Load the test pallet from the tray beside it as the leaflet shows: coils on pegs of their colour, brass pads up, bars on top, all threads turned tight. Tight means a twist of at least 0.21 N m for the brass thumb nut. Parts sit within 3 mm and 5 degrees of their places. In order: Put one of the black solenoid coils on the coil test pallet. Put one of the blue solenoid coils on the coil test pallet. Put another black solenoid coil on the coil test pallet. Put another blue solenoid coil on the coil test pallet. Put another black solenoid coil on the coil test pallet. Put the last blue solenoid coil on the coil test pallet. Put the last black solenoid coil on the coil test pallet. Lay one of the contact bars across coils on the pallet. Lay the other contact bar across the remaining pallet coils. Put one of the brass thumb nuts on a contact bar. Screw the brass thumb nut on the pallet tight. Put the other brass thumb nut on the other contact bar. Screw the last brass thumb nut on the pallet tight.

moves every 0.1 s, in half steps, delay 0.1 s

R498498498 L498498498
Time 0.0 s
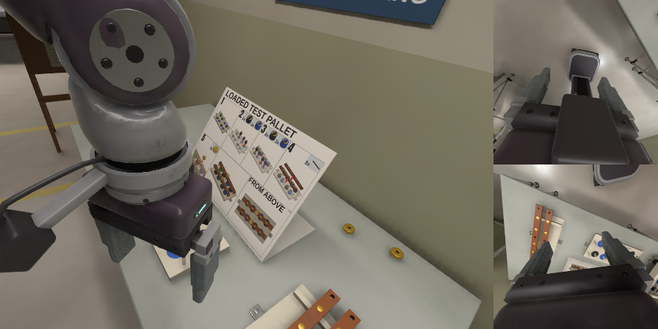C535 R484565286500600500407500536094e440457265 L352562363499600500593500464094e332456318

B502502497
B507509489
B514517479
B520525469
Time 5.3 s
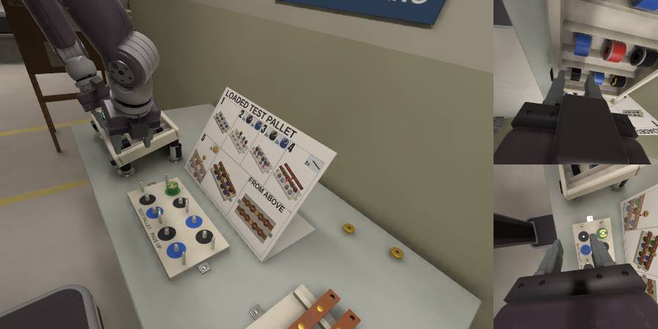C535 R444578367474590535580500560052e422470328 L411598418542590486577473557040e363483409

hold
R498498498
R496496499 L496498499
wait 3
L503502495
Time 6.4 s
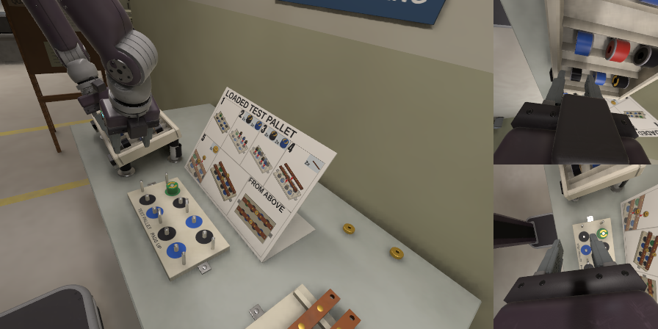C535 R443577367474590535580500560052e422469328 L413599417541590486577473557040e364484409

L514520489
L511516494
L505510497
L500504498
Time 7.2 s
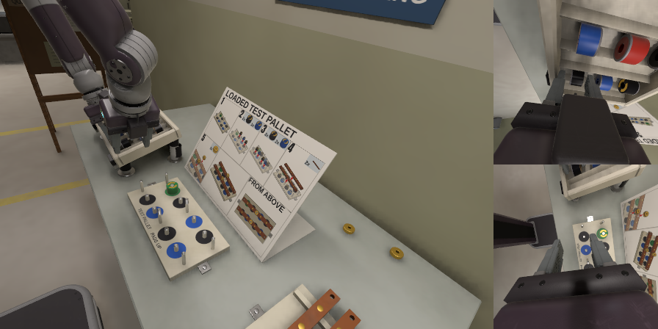C535 R443577367474590535580500560052e422469328 L416605414541590486577473558040e368489407

hold
hold
hold
L498496498
R496500501502500502500 L496488499
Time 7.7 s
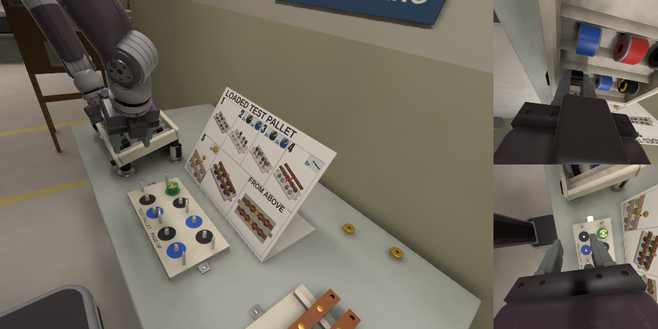C535 R443577367474590535580500560052e422469328 L416605414541590486577473558023e368489407

R493502506505500503500 L494474499500502498500
R490506510507500505500 L493460497501506496500
R488508513509500506500 L498450492503514493500
R486508513509502506500 L506456478505532487500
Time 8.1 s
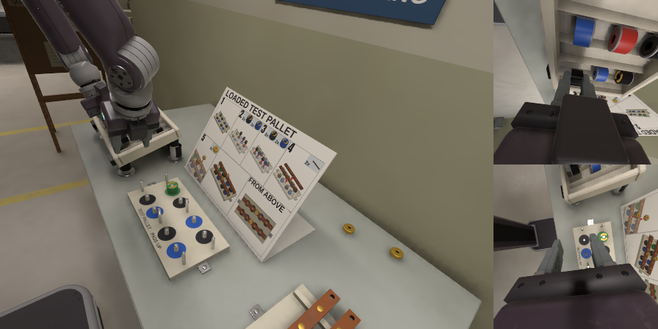C535 R442579369471588538580500560052e423470328 L416598414543589486578471555023e366485407

R487508515509502506500 L515464464508550478500
R487508515512500508500 L521470457511558473500
R487510515512500508500 L523474454512562469500
R487510515509500506500 L522476452512566469500
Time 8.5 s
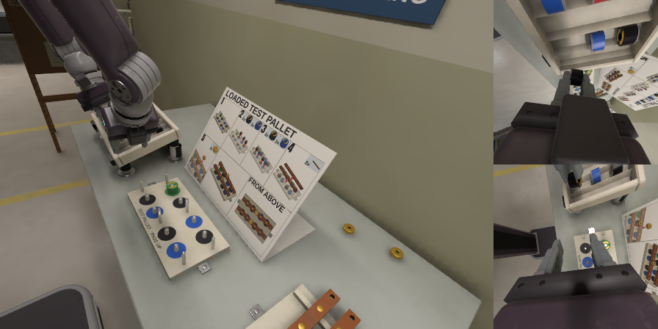C535 R440581372468584544580500559052e425474329 L419591408549584477586457526023e362482404

R487508515509500506500 L522474452510568469500e509510502
R487508515512500508500 L522474452510566469500e515508503
R487508515512500508500 L520476451512566469500
R485510517509500506500 L520478451510562469500
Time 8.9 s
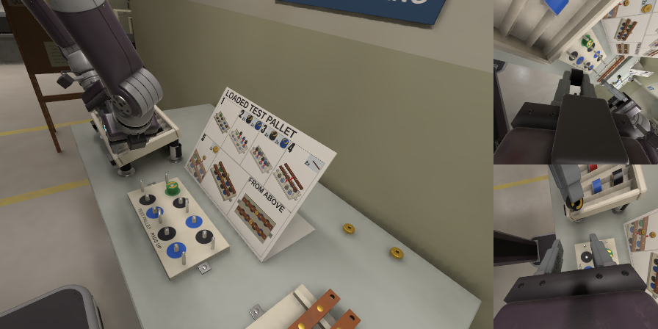C535 R437583375463578550580500560052e427478330 L424586398552575458575437480023e363484403

R482512520507500505500 L519482453509556474500
R480514523505500503500 L518492459508544478500
R480514523505500503500 L515502466505530485500
R483512518 L510506478502516491500
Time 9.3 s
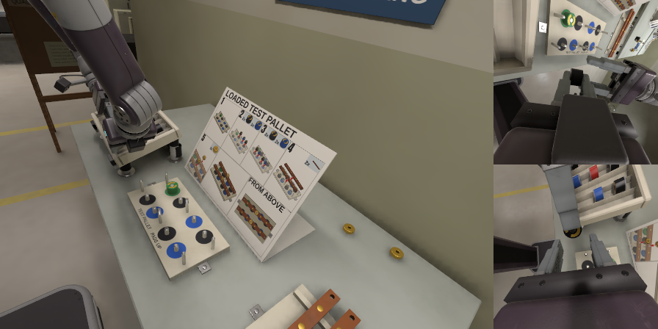C535 R434586380460574554580500560052e428482333 L429583388545569444547428449023e366487402

R488506511 L505506487
L501504494
hold
R498498500
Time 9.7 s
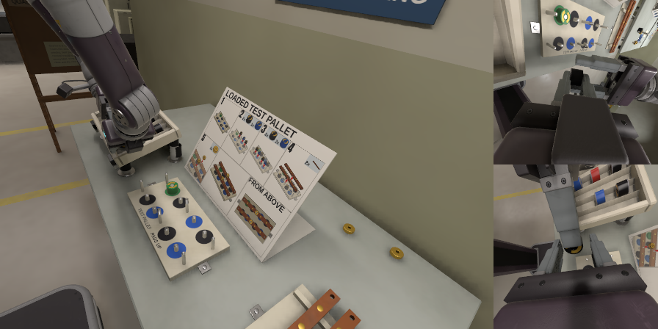C535 R432588383459573555580500560052e428484335 L431584384544568441540427445023e368489401

hold
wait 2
R498498498500500500460
R498498498500500500460
R498498498500500500460
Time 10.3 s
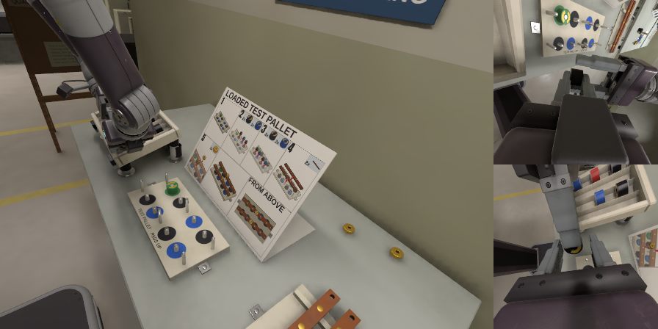C535 R432588383459573555580500560052e428484335 L431585384544568441540427445023e368489401

R500498502500500498468
R500498502 L495498497
hold
hold
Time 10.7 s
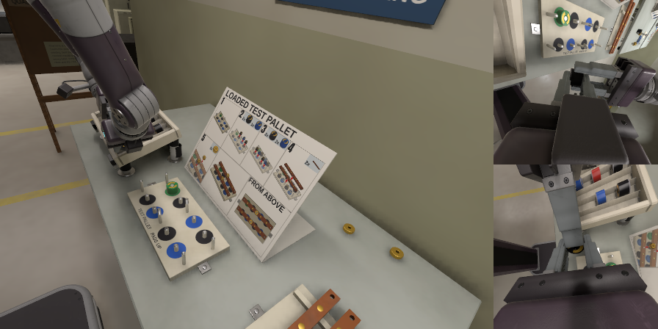C535 R432588383459573555580500560032e428484335 L431584385544568442540427445023e368489401

hold
hold
L498498498500500500500
hold
hold
hold
L498498498
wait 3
L498498498500500500517
hold
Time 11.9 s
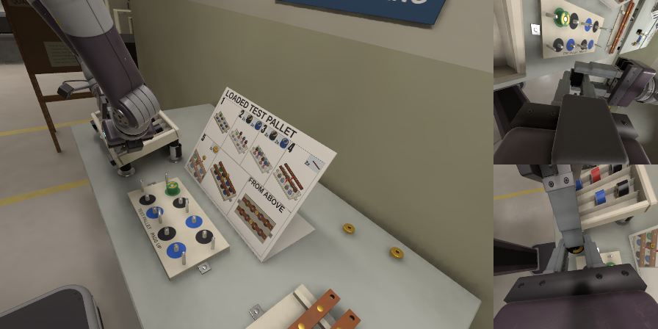C535 R432588383459573555580500560032e428484335 L431584385545568442540427445023e368489401

hold
hold
R498502500 L496494499
R505506495498502498500 L491488504498500500500
R517514484495502497500 L484482514497496503500
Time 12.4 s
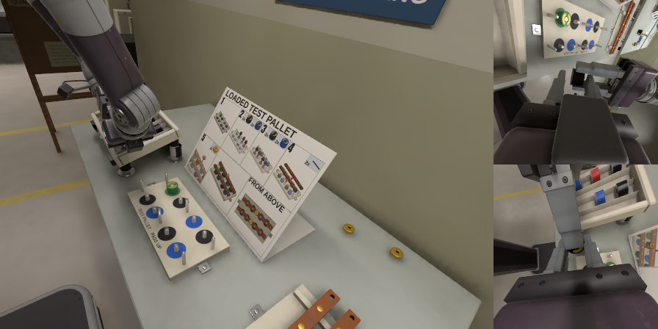C535 R432588383459573555580500560032e428484334 L431585385544568442541427445039e368489401

R542522466490500490500 L480480533494482509500
R565526449480500484500 L482488549494466518500
R585526437473500479500 L487502556491452524500
R596526432468500476500 L490512557488440529500
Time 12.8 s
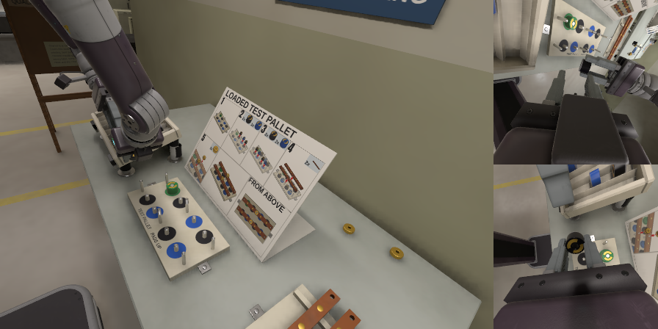C535 R441592376464580549580500560032e431486332 L428582392547570446553429454040e364485403

R601526429466502475500 L490516559488436531500
R603526429466502475500 L489518562488434531500
R603524429466500475500 L489518562488434531500
R603524429466500475500 L489518562490434531500
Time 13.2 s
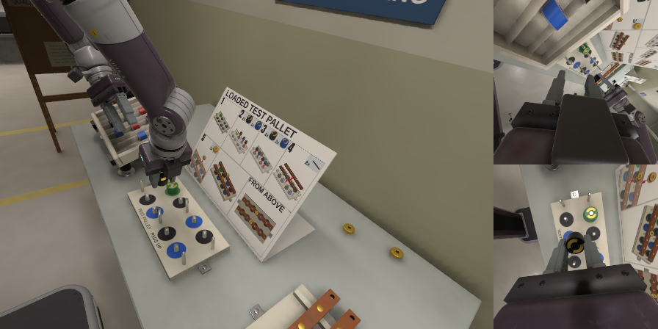C535 R460597363477592532581500559032e436489328 L426584403552576460579440487040e363483406

R596526432468500474500 L488518560490436531500
R585528439473500477500 L487520556490438529500
R564534454478500482500 L494524546491448524500
R542540468485502487500 L499530533494460520500
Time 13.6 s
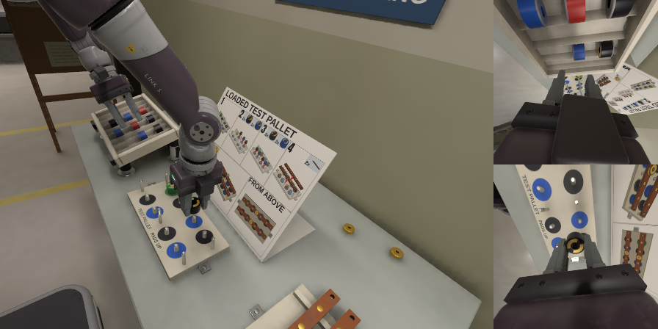C535 R482603348493599509580500559032e442496326 L424589416548585478586461533040e365481409

R521538483492500491500 L504530518499476513500
R505530495 L506524507499488506500
R498516498 L502514502
hold
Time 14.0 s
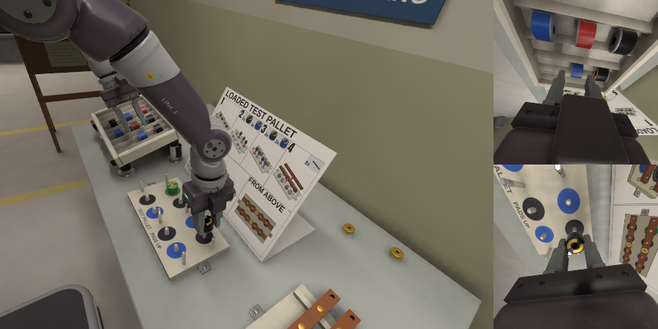C535 R490612342500600500581500559032e444504326 L425596423541590485579474556040e370485411

hold
L498498498
hold
hold
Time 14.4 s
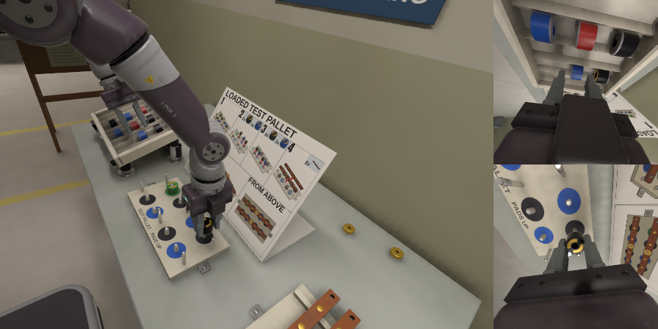C535 R490613342501600500580499559032e444505327 L425597423541590485578474556040e370486411

hold
R496500501 L498500500500498498500
R495504503 L500504500500496498500
R495506503498500500500 L500508500
R495506503 L502510500
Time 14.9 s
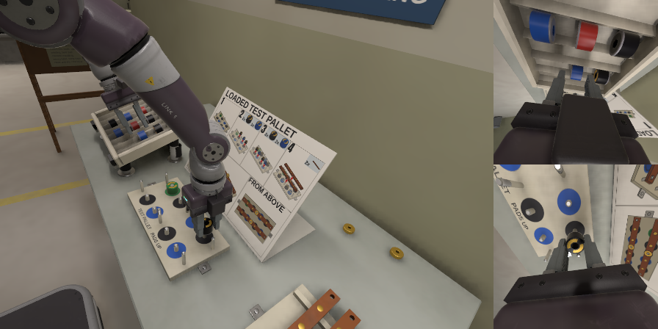C535 R490614342501600500580499559032e444505327 L425597423542590486577473558040e370486411

R495506503 L502508500
R495506503 L502508498
R497506503 L502508498
R498504500 L502506498
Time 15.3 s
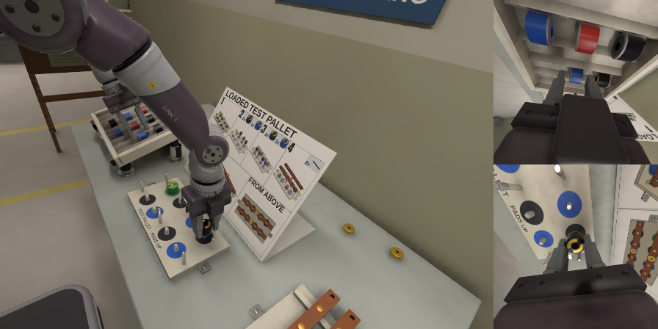C535 R489616343500600499581500559032e444507328 L426600423541590486577473558040e371488411

R498504498
R498508498
R496508501
R496510499 L498500500
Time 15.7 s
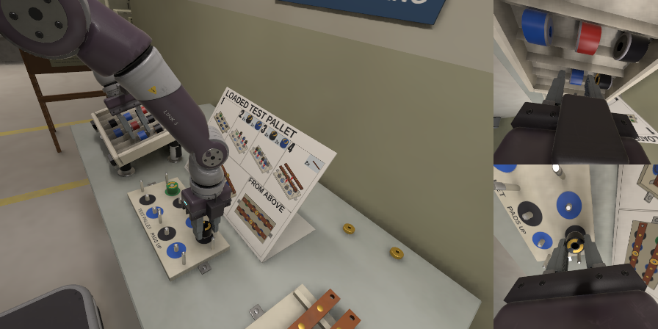C535 R489617343500600500580500559032e445508328 L427601422542590486577473558040e372489411

R498510498
R498508498
R498508498
R498508498 L496498499
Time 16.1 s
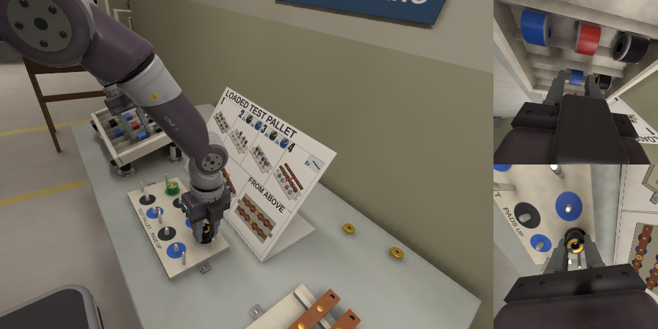C535 R489620343500600500580500559032e445510328 L427601423542590486577473558040e372489411

R498506498
R498502498
hold
hold
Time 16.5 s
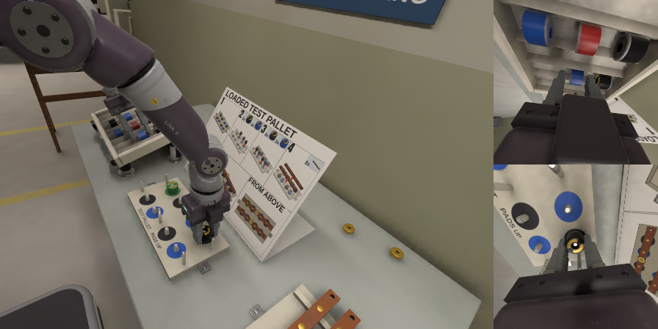C535 R489622343500600500580500559032e445512328 L427601422542590486577473558040e372489411

R498500498500500500520 L498498498502500500460
hold
hold
hold
